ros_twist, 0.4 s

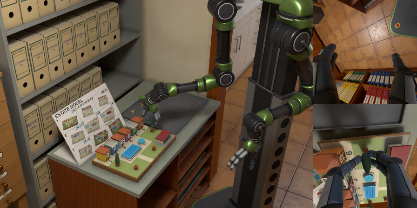R 392 -371 872, -3 3 -100, -51 86 4, 13, tips 0 -15 144, 12 15 146, -12 16 146. L 235 216 923, 43 0 -90, -90 1 -43, 126, tips 0 75 145, 12 -74 147, -12 -74 147. Base. Camera 1261 1211 2095, -42 -74 -52, -87 49 0

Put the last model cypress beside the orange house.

right_twist: {linear: {x: 0.001, y: 0.000, z: -0.022}, angular: {x: 0.00, y: 0.00, z: 0.00}}
right_gripper: {position: 0.000}
right_thumb: {thumb_x: 0.000, thumb_y: -0.004, thumb_z: 0.001}
right_index: {index_x: 0.000, index_y: 0.000, index_z: 0.000}
right_middle: {middle_x: 0.000, middle_y: 0.000, middle_z: 0.000}
left_twist: {linear: {x: 0.000, y: 0.000, z: 0.000}, angular: {x: 0.00, y: 0.00, z: 0.00}}
left_gripper: {position: 0.126}
left_thumb: {thumb_x: 0.000, thumb_y: 0.000, thumb_z: 0.000}
left_index: {index_x: 0.000, index_y: 0.000, index_z: 0.000}
left_middle: {middle_x: 0.000, middle_y: 0.000, middle_z: 0.000}
cmd_vel: {linear: {x: 0.000, y: 0.000}, angular: {z: 0.000}}
